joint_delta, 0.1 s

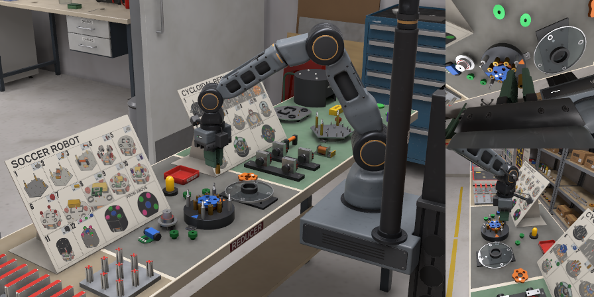R joints -26 20 103 0 57 41, 457 190 143, -1 0 -100, -26 -97 1, 13. Torso joints 490. Base. Camera -544 1677 899, 51 -78 -37, -84 -54 -2

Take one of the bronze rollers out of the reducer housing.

R519546488499466202498 B500500500
